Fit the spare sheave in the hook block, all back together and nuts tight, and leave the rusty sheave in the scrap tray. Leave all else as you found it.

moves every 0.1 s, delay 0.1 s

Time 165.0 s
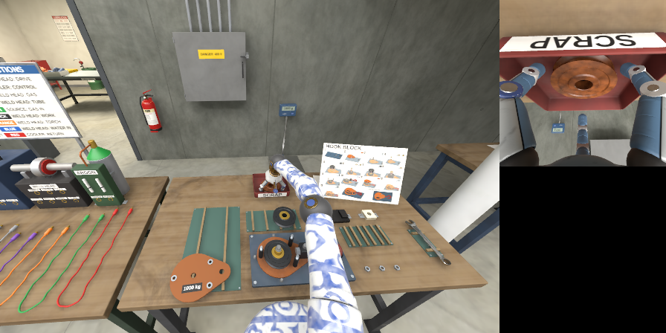C537 R534676450499591541412480542122t500431647i560534647m440534647e552608345

R500474494498500500500
R500470493498500500500
R500473495498500500500
R501480496
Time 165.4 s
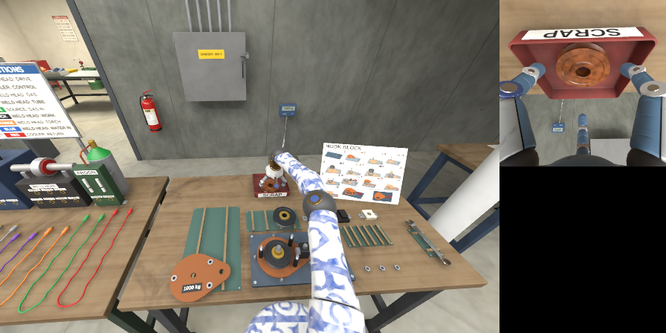C537 R534665447499592539412481543122t500431647i560534647m440534647e553602344

R500490498
hold
hold
hold
R500493499t500502500
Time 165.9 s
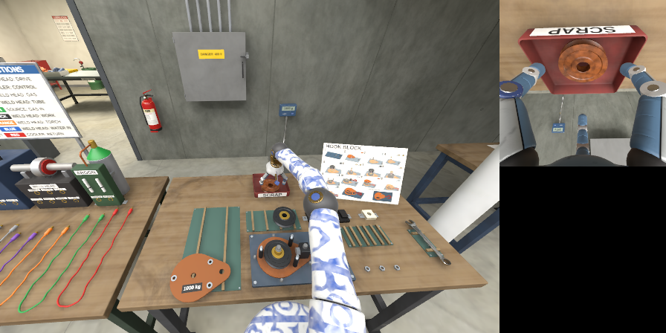C537 R534662447499593538412481543122t500431647i560534647m440534647e553599344

R501486495499498499500t500509501i491495501m509495501
R504485483496493497500t500503500i499500500m501500500e514487494
R507489469493488496500t500504501i495497501m505497501e527482489
R510493457491484495500t500513500i483490500m517490500e534477484
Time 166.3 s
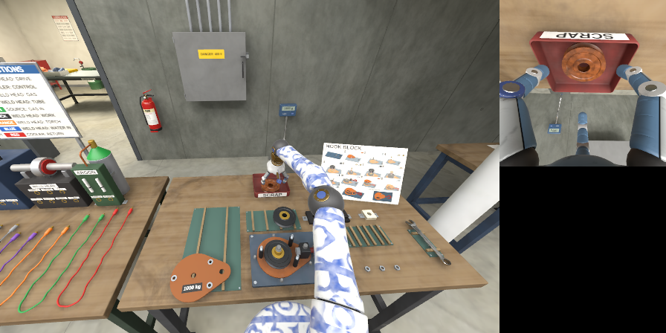C537 R535657442499594534408485537113t500436647i556533648m444532648e556596342

R511497450489481494500t500500499i498499500m502499500e534478481
R511499447488479494500t500494499i506503499m494504499e531481481
R512500446487479495500t500491499e528483481
R512500446487479496500e526486481
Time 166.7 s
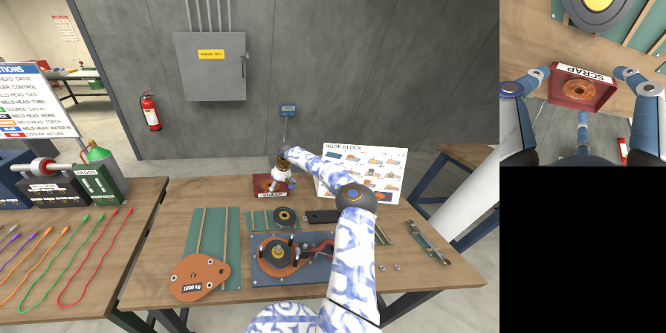C537 R539656420500598520401497512109t500436647i554531648m446531648e570586335

R511500448488479497500i502501499m498501499e524489482
R510502453489480498500
R509504462490482499500
R506507476493486500500
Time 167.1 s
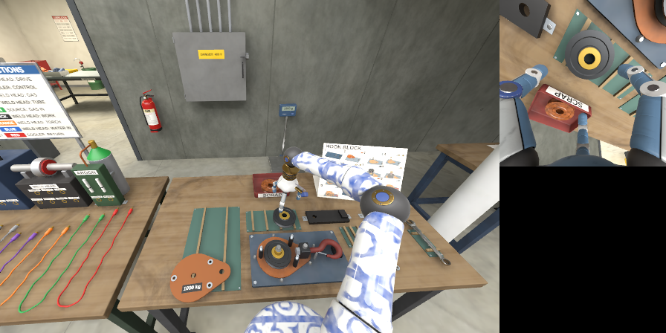C537 R544656399500600505402501483115t500434646i557533647m443533647e581581326

R502509490496490500500
R500507497498494500500
hold
hold
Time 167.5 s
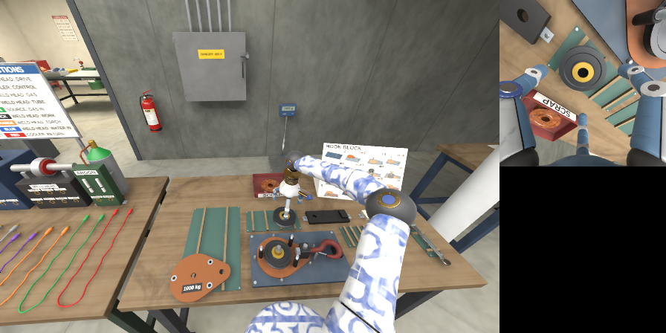C537 R545659395500600500405500470115t500434646i557533647m443533647e584581325

R500500500
R500501500
R500507500
R500516500
R500525500
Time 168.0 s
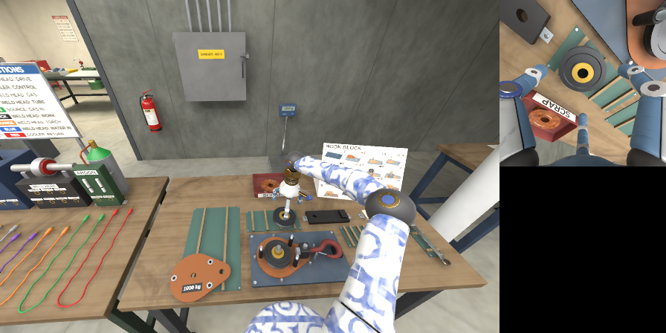C537 R545661395500600500405500470115t500434646i557533647m443533647e584582325

R500529500e503516505
R500528500
R500525500
R500520500
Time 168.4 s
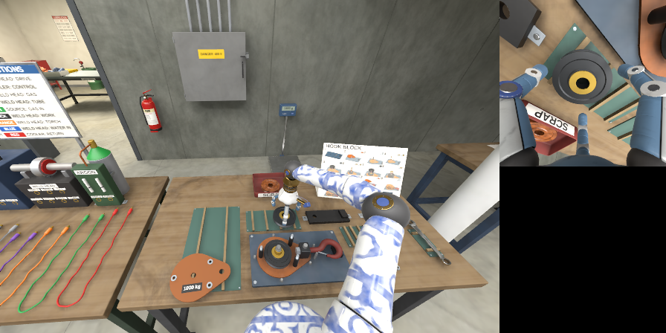C537 R545672395500600500405500470115t500434646i557533647m443533647e585587327

R500516500
R501509500
hold
hold
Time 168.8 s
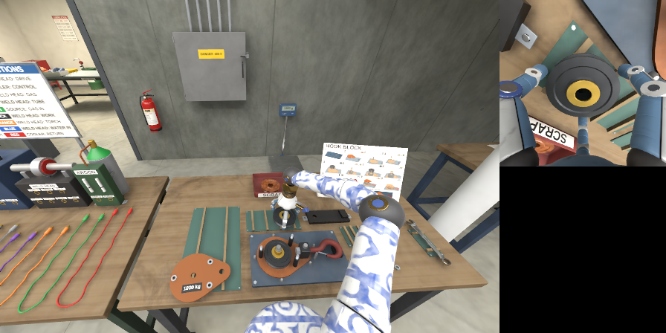C537 R545679395500600500405500470115t500434646i557533647m443533647e585590328

hold
Rt500504500i498499500m502499500
Rt500506500i496498500m504498500
Ri496498500m504497500
Ri496498500m504497500
Ri496498500m501500500
Rt500496500i496498500
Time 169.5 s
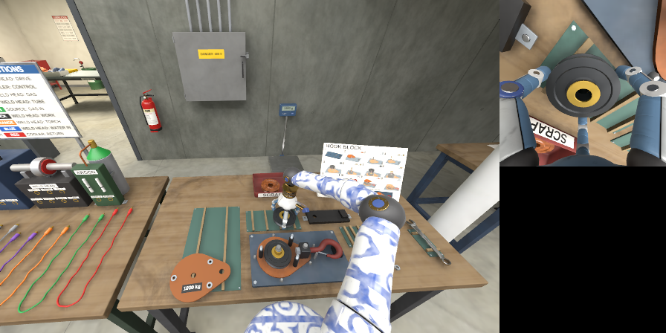C537 R545679395500600500405500470107t500440646i553530647m446531646e585590328

Rt500511501i483490500m518490500
Rt500526498i465480494m536479494
R500500500t500538494i452473486m549472486
Ri452473485
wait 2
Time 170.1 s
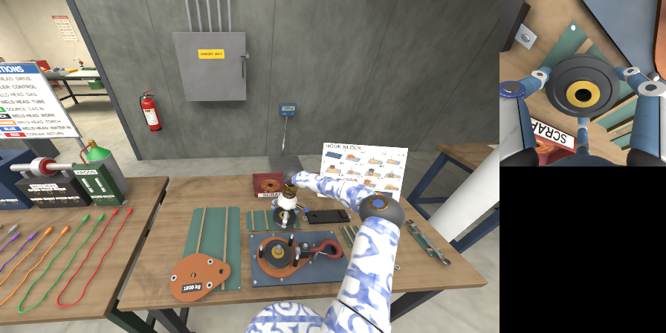C537 R545679395500600500405500470101t500442647i551529647m448529646e585590328

Rm549474486
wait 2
R500494500
R500487500
R500474500
R500463499e500485494
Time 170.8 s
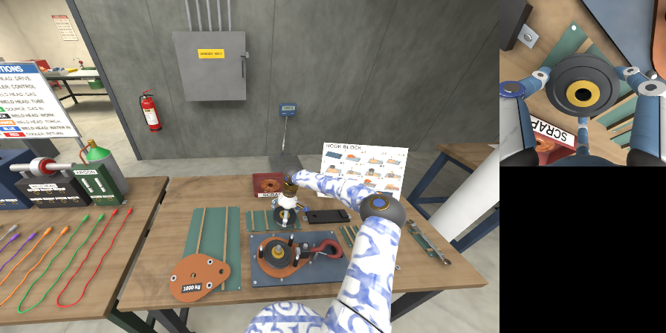C537 R545676394500600500405500470101t500442647i551528647m448530647e585589328

R499454497i452475486e500482492
R498455493
R494465480
R490478467
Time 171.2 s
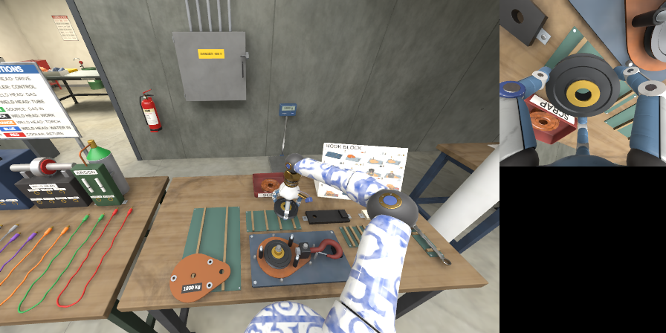C537 R544660392500600500405500470101t500442647i551528647m448529647e585582324

R488488460
R487495457e509484480
R487498455499500500500
R486498455i451476485
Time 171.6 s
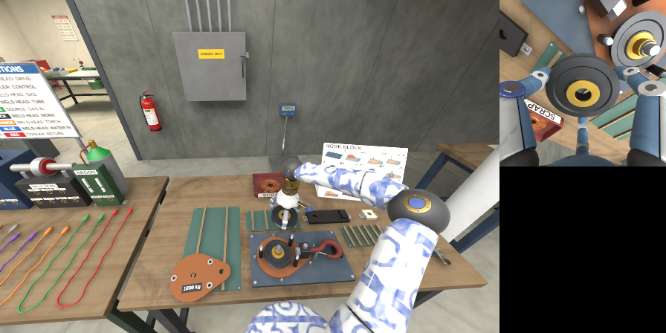C537 R539656375500600501405500470101t500442647i551528647m448530647e588573315

R486497455
R487497456e503486482
R488497459499500500500
R490498466
